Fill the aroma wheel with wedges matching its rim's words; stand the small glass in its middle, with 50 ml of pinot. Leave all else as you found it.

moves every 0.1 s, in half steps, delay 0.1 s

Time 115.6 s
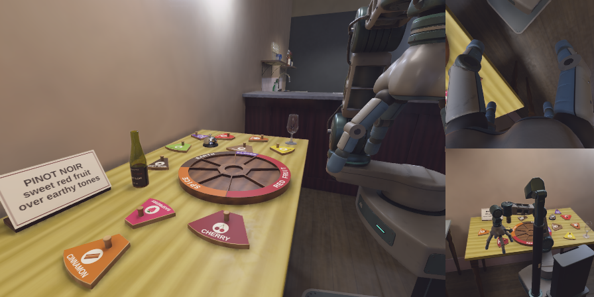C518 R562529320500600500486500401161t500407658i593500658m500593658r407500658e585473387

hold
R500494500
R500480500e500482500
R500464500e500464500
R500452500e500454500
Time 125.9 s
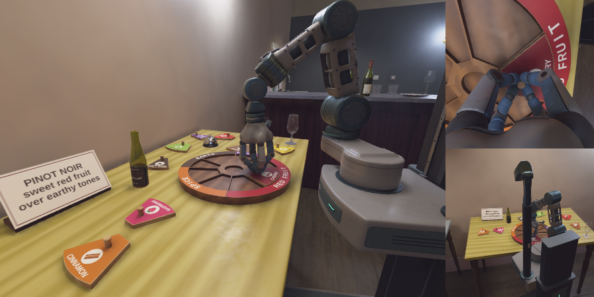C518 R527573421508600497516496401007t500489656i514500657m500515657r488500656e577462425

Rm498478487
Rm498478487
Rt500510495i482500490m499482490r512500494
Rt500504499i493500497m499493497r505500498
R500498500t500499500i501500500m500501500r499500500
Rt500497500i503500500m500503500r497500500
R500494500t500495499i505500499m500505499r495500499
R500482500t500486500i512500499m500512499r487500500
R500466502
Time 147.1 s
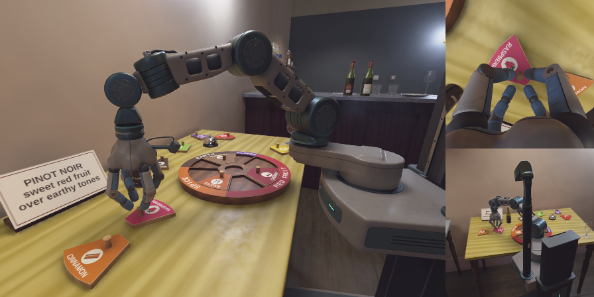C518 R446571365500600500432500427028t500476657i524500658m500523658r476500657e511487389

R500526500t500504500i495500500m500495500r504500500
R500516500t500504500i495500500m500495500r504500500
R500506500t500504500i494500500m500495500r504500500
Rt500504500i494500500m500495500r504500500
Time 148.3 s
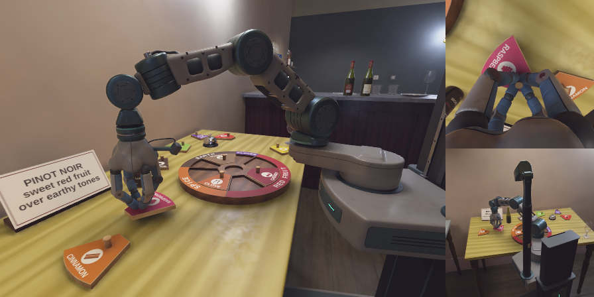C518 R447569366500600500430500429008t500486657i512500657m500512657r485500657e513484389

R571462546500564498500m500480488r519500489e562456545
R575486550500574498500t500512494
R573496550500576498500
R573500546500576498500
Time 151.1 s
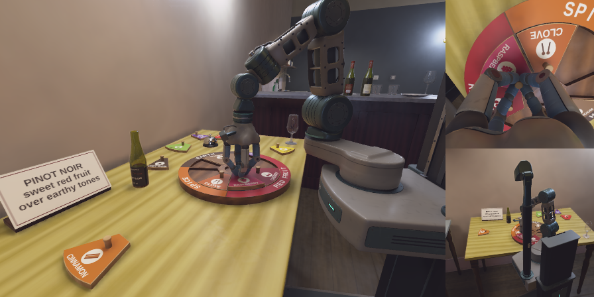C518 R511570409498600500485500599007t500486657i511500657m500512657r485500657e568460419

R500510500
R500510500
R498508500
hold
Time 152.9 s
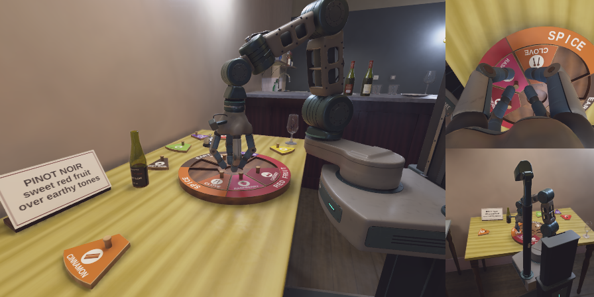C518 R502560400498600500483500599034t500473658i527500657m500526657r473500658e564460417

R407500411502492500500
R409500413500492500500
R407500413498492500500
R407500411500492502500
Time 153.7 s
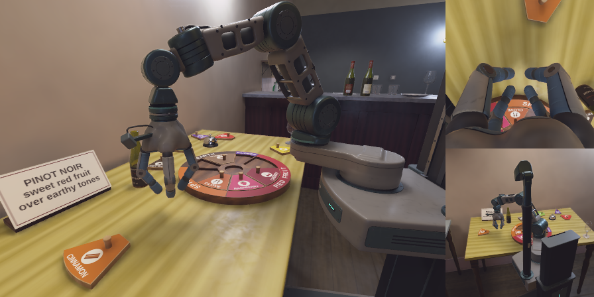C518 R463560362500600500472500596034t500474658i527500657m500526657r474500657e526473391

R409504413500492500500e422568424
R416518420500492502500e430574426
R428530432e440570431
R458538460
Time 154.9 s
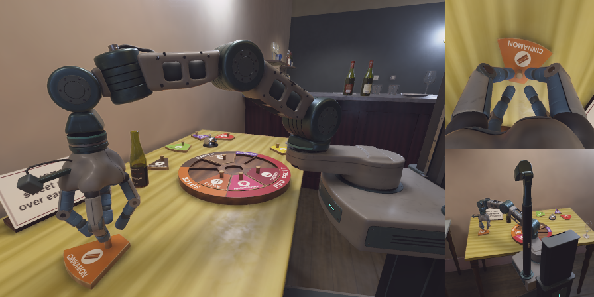C518 R438568339500600500465500594034t500474658i527500657m500526657r474500657e503494369

R500522500
R500530500t500506500i495500500m500495500
R500532500t500506500i495500500m500495500r505500500
R500526500t500506500i495500500m500495500r505500500
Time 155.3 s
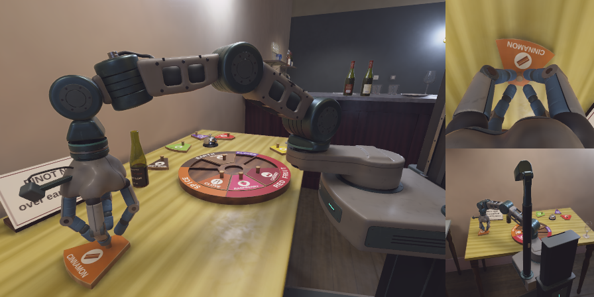C518 R438572339500600500465500594024t500479658i522500658m500522657r478500657e503495369

R500516500t500506500i495500500m500495500r505500500
R500506500t500506500i495500500m500495500r505500500
R500502500t500506500i495500500m500495500r505500500
Rt500501499i495500500m500499500r505500500
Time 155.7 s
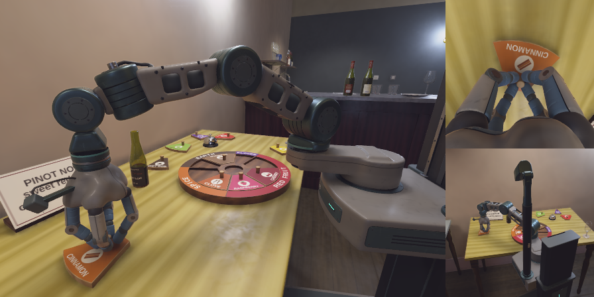C518 R438576339500600500465500594012t500486658i517500658m500517658r483500657e503496369

Ri500500499r505500500
R500496500t500505497i495500497m500493497r504500498
R500482500t500511496i487500493m500485493r511500494
R502460502t500516493i479500489m500478488r518500489
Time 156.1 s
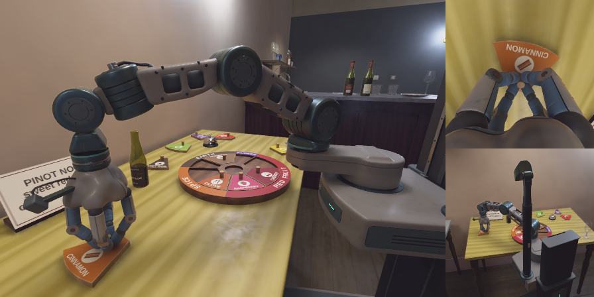C518 R438576339500600500465500594010t500488657i516500658m500516658r487500658e503496369

R509432516500502500500t500516492i478500488m500477487r519500488
R520414535500504500500r519500488
R538432570500510500500
R553462599500518500500t500514492
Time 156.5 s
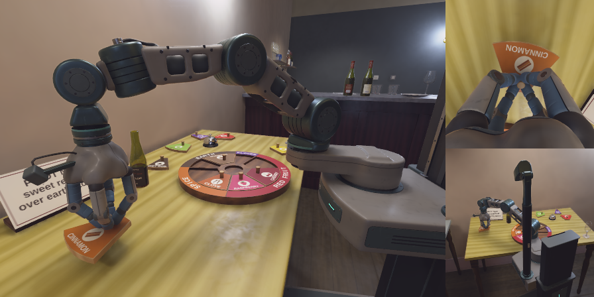C518 R440563342499600500466500594007t500489658i514500657m500515658r488500657e506489372

R562484613500522498500e561448589
R564494613500524498500
R562500613500524498500
R562500613500524498500
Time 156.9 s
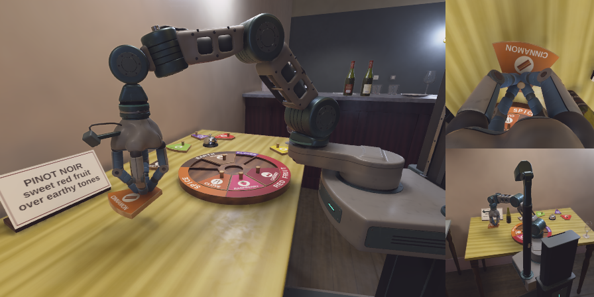C518 R453558365499600500481500598007t500489657i514500657m500515658r488500657e519477390

R562498615500524498500
R564498615500526500500
R564498613500526500500
R562500613500524498500
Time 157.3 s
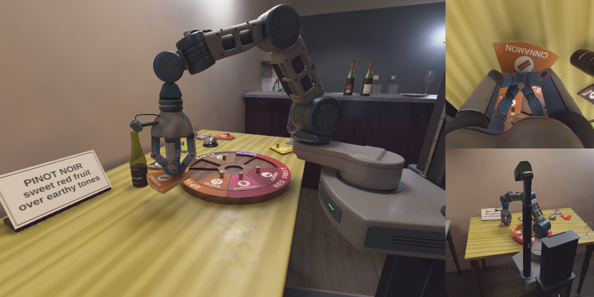C518 R466558389499600500499500600007t500489657i514500657m500515658r488500657e533469405

R560500613500524498500
R560504611502524498500e557490553
R555520599502518500500
R546536582500512500500
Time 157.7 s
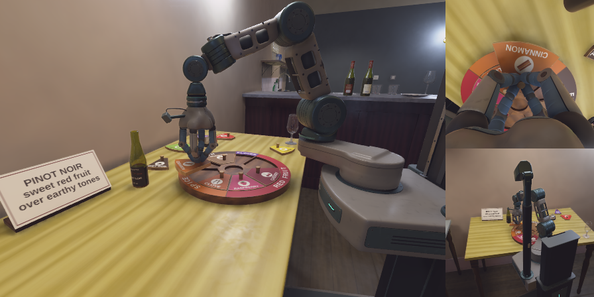C518 R481559416499600500519500598007t500489657i514500657m500515658r488500657e548465419

R524542547
R507540516
R500524500502502500500
R500508498
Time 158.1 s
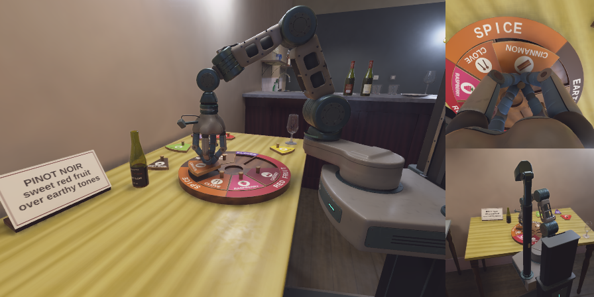C518 R486567424499600500523500597007t500489657i514500657m500515658r488500657e549466422

R500500500500500500500
R500500500m501477487r518501489
Rm501477487r518501489
Rm501477487r518501489
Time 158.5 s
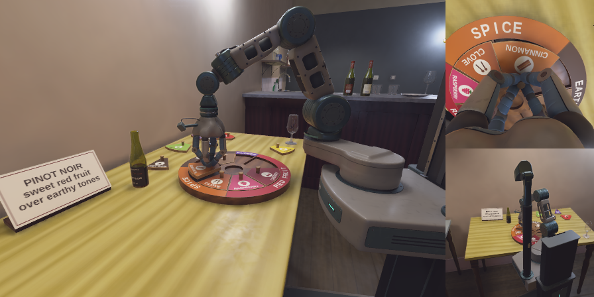C518 R486568424499600500523500597007t500489657i514500657m500515658r488500657e548466422

R502502496500504502500m501477487r518501489
R502506494500506504500m501477487r518501489
R500508494502506504500m502477487r518501489
R500508498m502477487r518501489
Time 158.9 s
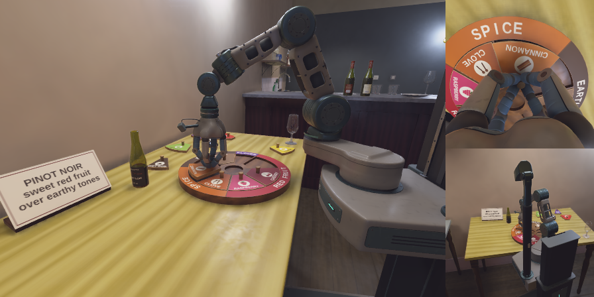C518 R486569424498600500525500597007t500489657i514500657m500515658r488500657e549466422

R500510498i479501488m502477487r518501489
R500512500i479501488m502477487r518501489
R500510500i479501488m502477487r518501489
R500510500i479501488m502477487r518501489
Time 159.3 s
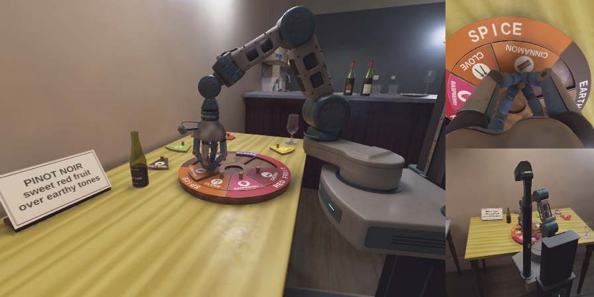C518 R486571423497600501527500596007t500489657i514500657m500515658r488500657e548466421

R500508500i479501488m502477487r518501489
Ri479501488m502477487r518501489
Ri479501488m502477487r518501489
Rt501513493i479501487m502477486r518501489
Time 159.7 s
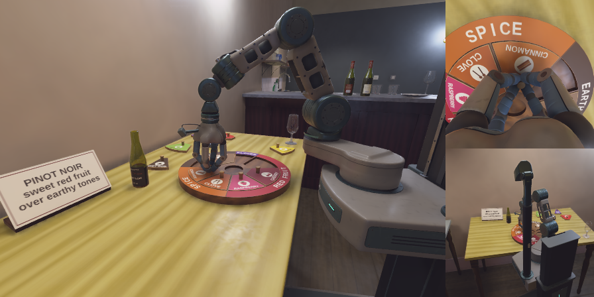C518 R486573423497600501527500596007t500489657i514500657m500515658r488500657e547467421

Rt501513493i479501487m502477486r518501489
Rt500507497i489501495m501488494r509501495
Rt500501500i500500501m500500501r501500500
R500498500t500498500i502500500m500502500r498500500
R500496500t500496500i504500500m500504500r496500500
R500490500t500488499i510500499m500510499r490500499
R500476500t500483499i514500499m500513499r486500500
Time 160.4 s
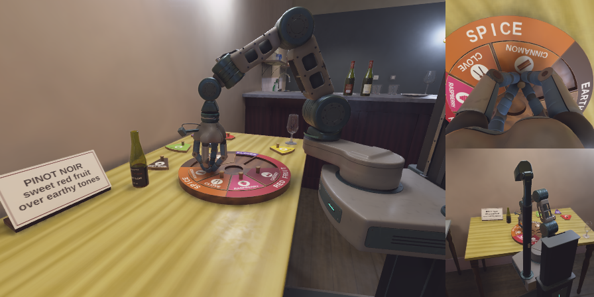C518 R486572423497600501527500596014t500486658i518500658m500519658r485500657e547466421

R488460507500498500500t500489499i509500499m500509499r490500500
R471444520500494500500t500495500i503500500m500502500
R448448539500484500500
R423468554502470502500t500501500m500498500
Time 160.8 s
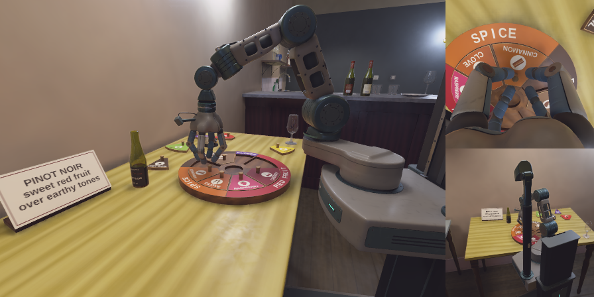C518 R480561427497600501521500598036t500473657i527500657m500527658r474500657e547466422

R409488565502460500500t500501500
R405498567502456500500
R406500569504456502500
R406500569504456504500
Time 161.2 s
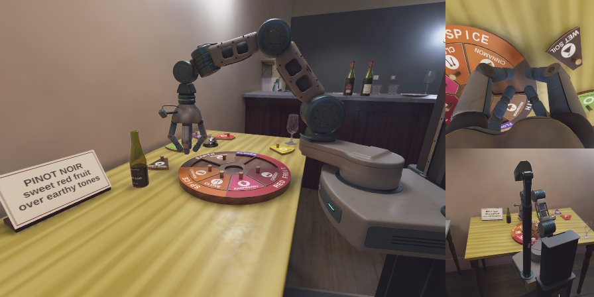C518 R463560440497600501494499600034t500474657i527500658m500527658r474500657e535472426

R405502567504456504500
R404504569504456502500
R411512563506460502500
R423528552506466504500
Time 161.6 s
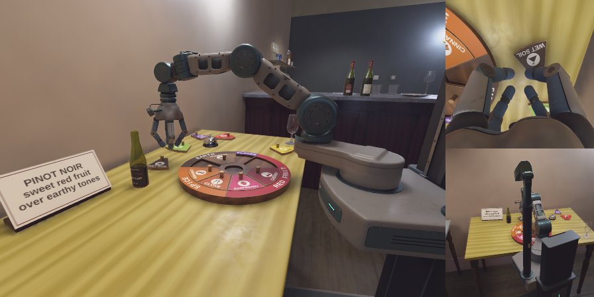C518 R441561456495600502459496591034t500474657i527500658m500527658r474500657e512493431

R448538537504476504500
R475540517
R492528504500498500500
hold
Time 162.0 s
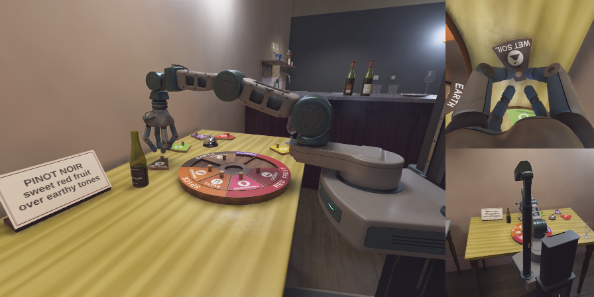C518 R434568461494600503450495586034t500474657i527500658m500527658r474500657e504505432

hold
hold
R500500500
R500506498t500504500i495500500m500495500r504500500
R500516498
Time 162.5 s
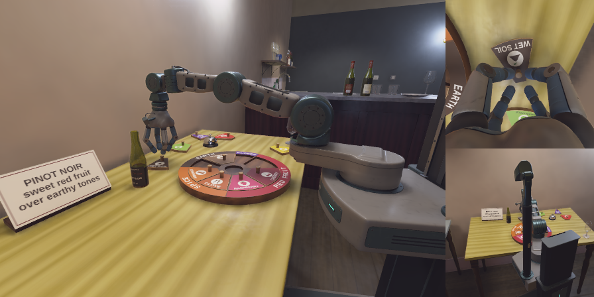C518 R434568461494600502450495586034t500474657i527500658m500527658r474500657e504506432

R500526498500500498500t500504500i495500500m500495500
R500532500t500505500i495500500m500495500r504500500
R498530498i495500500m500495500r504500500
R500522500t500505500i495500500m500495500r504500500
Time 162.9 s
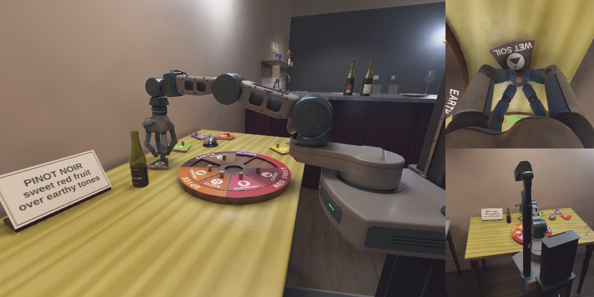C518 R434574461495600502450496586022t500480657i520500658m500520658r478500657e503508432

R500512500t500505500i495500500m500495500r504500500
Rt500505500i495500500m500495500r504500500
Rt500505500i495500500m500495500r504500500
Rt500500499i494500500m500499500r504500501
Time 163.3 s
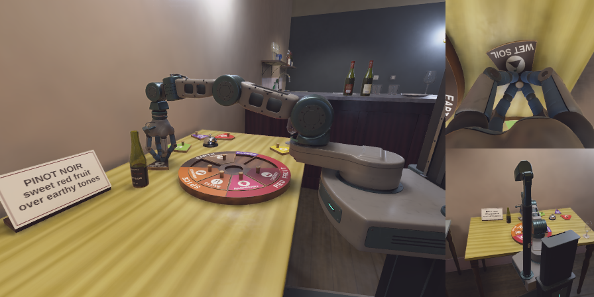C518 R434576461495600502450496586012t500485658i515500658m500515658r483500657e503509432

Rt500501499i498500499m500498499r501500500
R500490500t500506497i491500495m500489495r508500496
R500474500t500512495i484500490m500482490r516500491
R508448498500504500500t500515493i479500487m500478487r520500488e508482502
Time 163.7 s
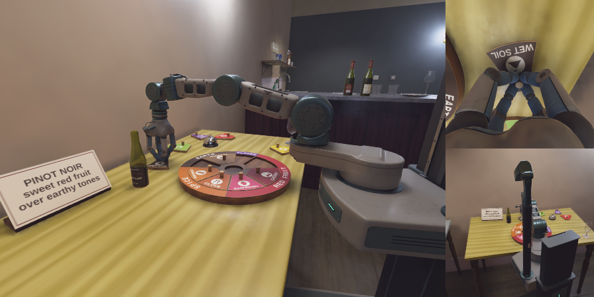C518 R434575461495600502450496586009t500486657i513500658m500514658r485500657e503508431

R522422491498512498500
R537418488498530498500t500513493
R555444479498552500500
R565472473496568500500
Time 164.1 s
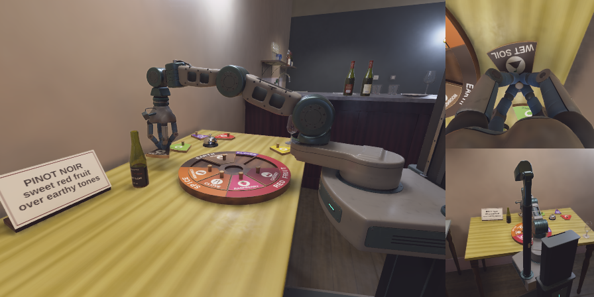C518 R439560459496600502464496593007t500487657i512500657m500513657r485500657e511494431

R571488474496574498500
R567496474496572498500
R565500473496572498500
R569498474496574498500
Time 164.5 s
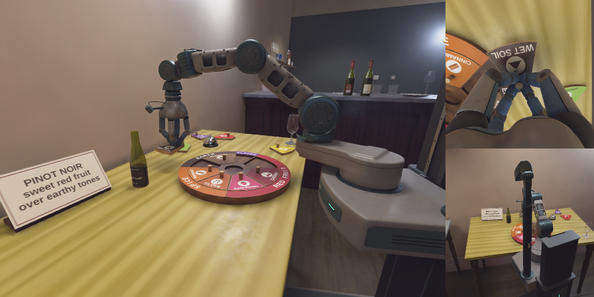C518 R452558454497600502510498599007t500487657i512500657m500513657r485500657e522483431

R569498474496574498500
R567500472498572498500
R567500474498572498500
R567502474498574498500e556470493
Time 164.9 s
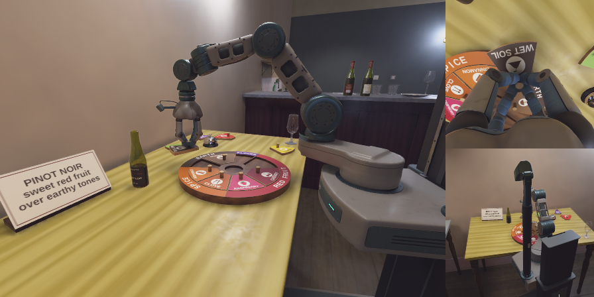C518 R466558448498600502560500580007t500487657i512500657m500513657r485500657e534473429

R567502474498574498500
R565512475498570498500
R561528475498562498500
R545540482500546498500
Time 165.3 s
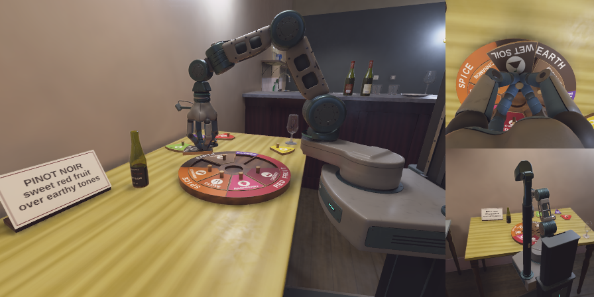C518 R480559442499600501592500538007t500487657i512500657m500513657r485500657e546466427

R522540493500524498500
R504530498
R498516500i481500489r520500488
hold
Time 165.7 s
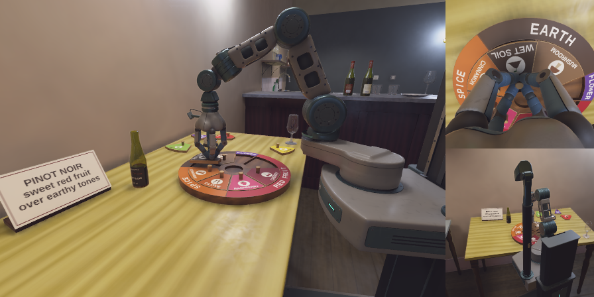C518 R486567440501600501598499517007t500487657i512500657m500513657r485500657e547466426

R500498500
hold
hold
R500500500
R500504500500500502500
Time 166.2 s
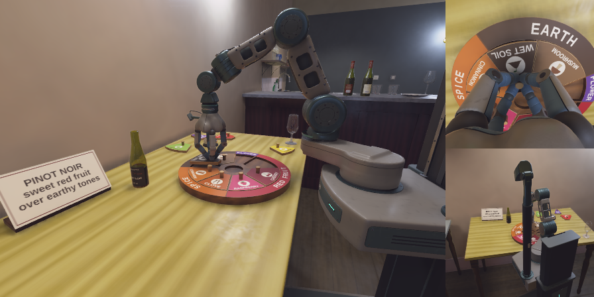C518 R486568440501600501598499518007t500487657i512500657m500513657r485500657e547466426

R500508500502500502500
R500510500
R500512500502500500500
R500510500
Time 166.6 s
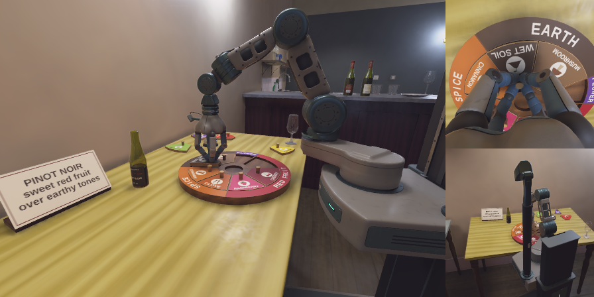C518 R486570440500600502598499518007t500487657i512500657m500513657r485500657e546466426

R500510500
R500510500
R500512500
R500510500
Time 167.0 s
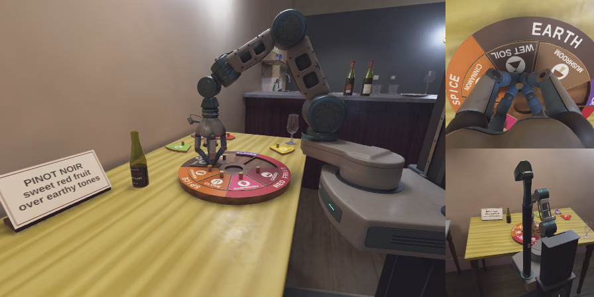C518 R486572440500600502598499518007t500487657i512500657m500513657r485500657e545467426

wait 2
Rt500511494i483500490m499481489r518500489
R500498500t500505498i492500496m500491496r508500496
R500496500t500499500i501500500m500501500r499500500
R500494500t500497500i503500500m500503500r497500500
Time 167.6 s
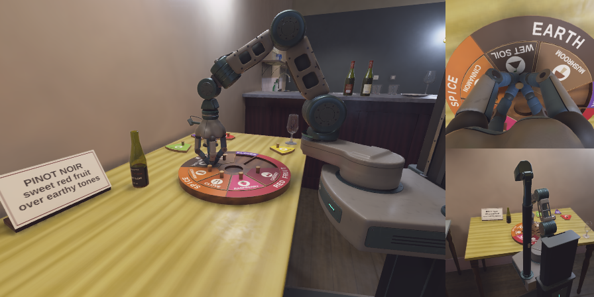C518 R486573440500600502598499518007t500487657i512500657m500513657r485500657e544467426

R500486500t500496500i504500500m500504500r496500500
R500474500t500488500i513500500m500513500r488500500
R504454502t500488500
R510438505t500492500m500508500r493500500
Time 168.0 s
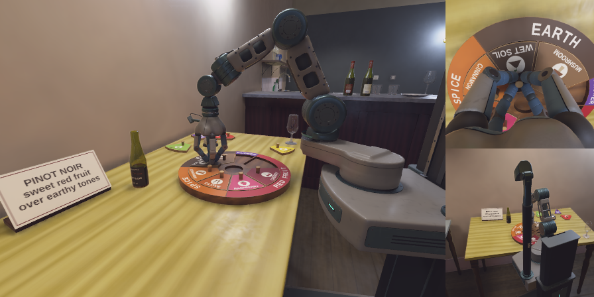C518 R486570440500600502598500518018t500481657i517500657m500518658r480500657e546466426

R527440515498500500500i504500500r498500500
R543456522496500500500
R541476522
R529492515
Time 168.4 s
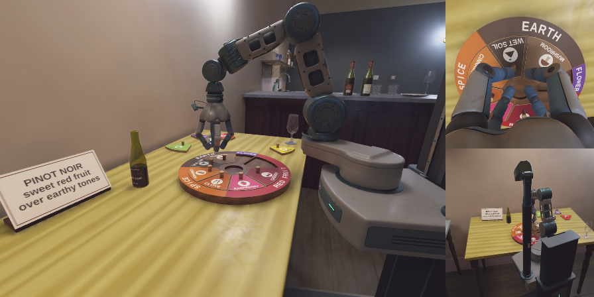C518 R492558443499600501598500518034t500473657i526500658m500526658r473500657e555462426

R512500505
hold
R500500500
hold
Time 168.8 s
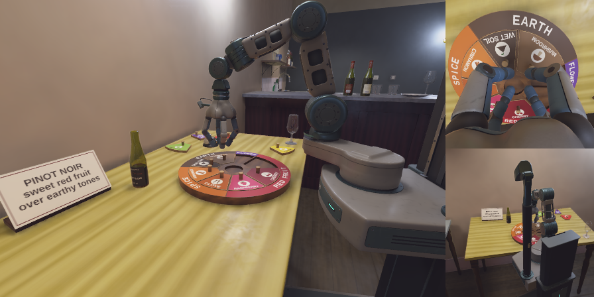C518 R495557445500600500598500518034t500473657i526500658m500526658r473500657e559462426

hold
B500500504
B499500512
B499500521
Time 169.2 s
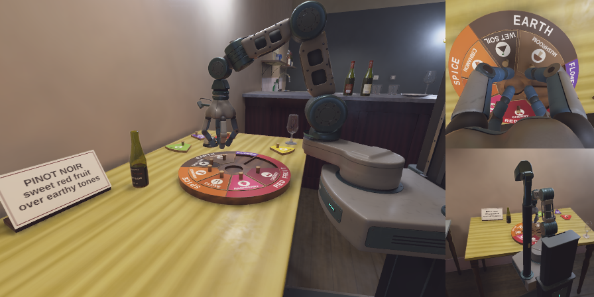C518 R495557444500600500598500518034t500473657i526500658m500526658r473500657e559462426

R500500498 B499500530
B498500538
B497500545
B497500551
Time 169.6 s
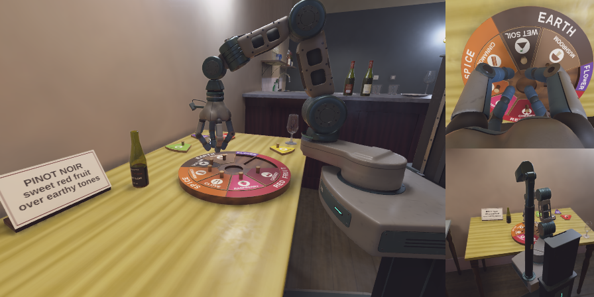C518 R490557432500600500596500528034t500473657i526500658m500526658r473500657e556462421

R500500498 B497500558
B497500563
B496500568
B496500572
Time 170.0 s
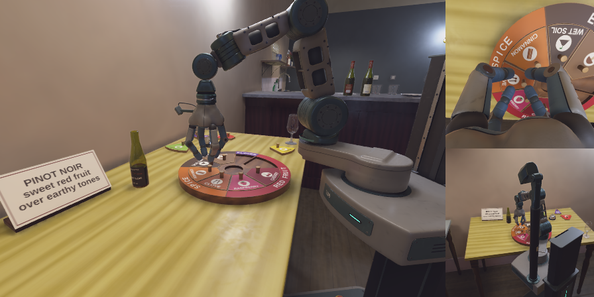C518 R484557409500600500589500545034t500473657i526500658m500526658r473500657e551462411

B496500577
B496500579
R500500498 B495500581
B495500582
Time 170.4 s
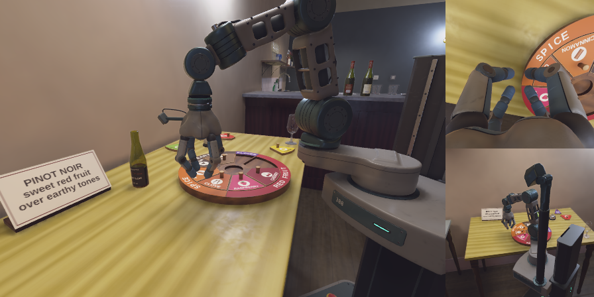C518 R483557378500600500576500565034t500473657i526500658m500526658r473500657e548462396

B495500582
B496500580
B496500578
B496500576
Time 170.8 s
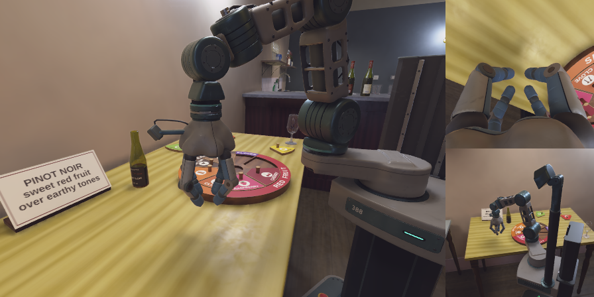C518 R490557346500600500558500581034t500473657i526500658m500526658r473500657e548462380

B496500573
B496500568
B496500562
B497500556
